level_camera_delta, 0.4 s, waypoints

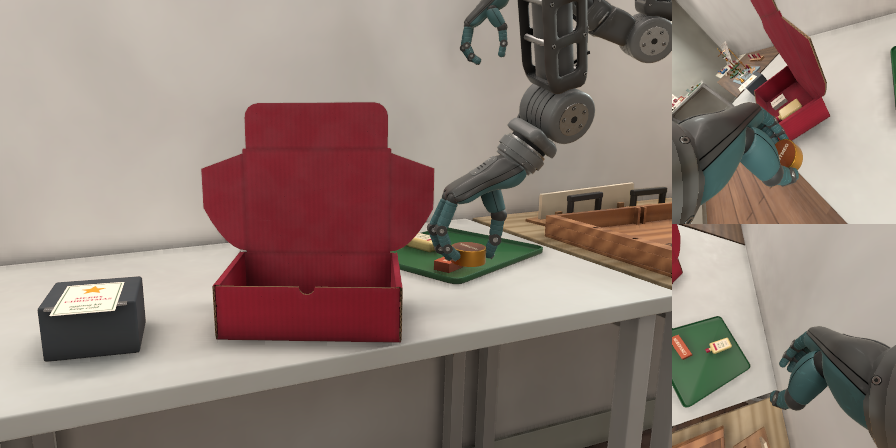R 344 -66 1405, 24 97 -9, -90 26 34, 40, tips 15 19 124, 21 74 125, 4 75 125, -12 75 122. L 187 228 830, 0 100 0, 100 0 -5, 42, tips 15 -18 124, 21 -75 125, 4 -75 125, -12 -69 121. Base. Camera 1145, 0 22 97, 100 1 0

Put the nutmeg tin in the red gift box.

R500500500500500500501t499499500i500500500m500500500r500500500 L354495496500500500486t501488498i500508498m500505499r500500500 B500500500
